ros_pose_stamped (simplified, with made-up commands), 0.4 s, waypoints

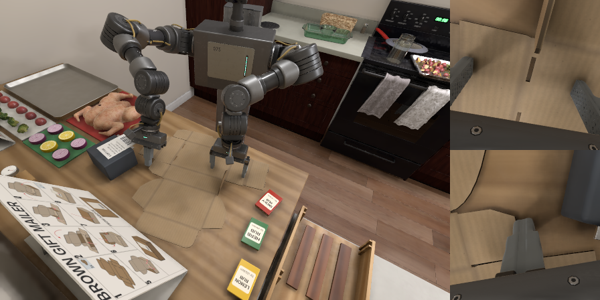R 661 -169 18, 37 -3 -93, -6 -100 1, 0. L 606 119 15, 4 0 -100, -7 -100 0, 109. Base. Camera 1122 197 642, -69 -13 -71, -24 97 6
right_pose: {position: {x: 0.6612, y: -0.1695, z: 0.0181}, orientation: {x: 0.981, y: -0.030, z: 0.189, w: 0.008}}
right_gripper: {position: 0.0000}
left_pose: {position: {x: 0.6056, y: 0.1190, z: 0.0151}, orientation: {x: 0.999, y: -0.035, z: 0.020, w: 0.001}}
left_gripper: {position: 0.1090}
base: {forward: 0.0000, left: 0.0000, turn_left: 0.000}

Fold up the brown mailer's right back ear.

right_pose: {position: {x: 0.6626, y: -0.1549, z: 0.0482}, orientation: {x: 0.981, y: -0.029, z: 0.190, w: 0.007}}
right_gripper: {position: 0.0002}
left_pose: {position: {x: 0.6051, y: 0.1198, z: 0.0076}, orientation: {x: 0.999, y: -0.036, z: 0.018, w: -0.001}}
left_gripper: {position: 0.1093}
base: {forward: 0.0000, left: 0.0000, turn_left: 0.001}
